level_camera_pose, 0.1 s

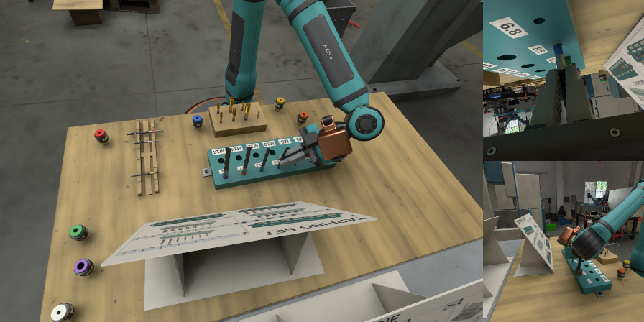R 181 559 389, -79 59 -17, 21 0 -98, 7. Camera 627, 9 83 56, 99 -11 0
R545640347421559483521500402007

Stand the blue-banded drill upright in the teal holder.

R545640347421559483521500402000
